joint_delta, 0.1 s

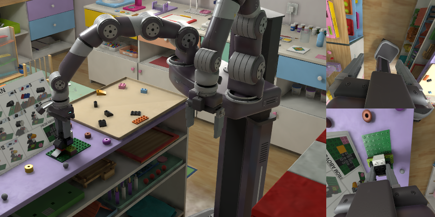R joints 11 69 6 66 0 39 148, 558 -286 852, 0 0 -100, -36 93 0, 30. L joints 21 5 7 135 0 34 -3, 301 281 1075, 0 0 -100, 30 -95 0, 94. Torso joints 775. Base. Camera 1082 1265 1777, -48 -75 -45, -85 53 1

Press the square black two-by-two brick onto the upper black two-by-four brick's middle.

R499496502504500498501515 L501498499501500501499500 B500500500
